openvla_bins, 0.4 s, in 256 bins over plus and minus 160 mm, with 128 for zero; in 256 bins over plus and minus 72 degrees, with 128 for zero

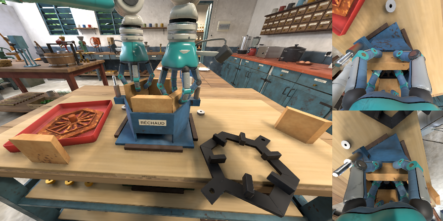R 33 -38 299, 0 85 53, -97 12 -19, 34, tips 0 -25 121, 24 0 121, 0 23 121, -22 0 121. L -93 -82 370, -1 85 52, -19 -51 84, 35, tips 0 25 121, 24 0 122, 0 -23 121, -22 0 121. Base. Head 6 32. Camera 271, 0 -85 -52

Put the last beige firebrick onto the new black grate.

131 104 114 128 129 129 94 128 124 129 133 128 129 128 133 129 121 128 130 126 106 113 128 127 128 95 128 132 129 132 128 129 128 123 129 123 128 129 128 128 128 128 128
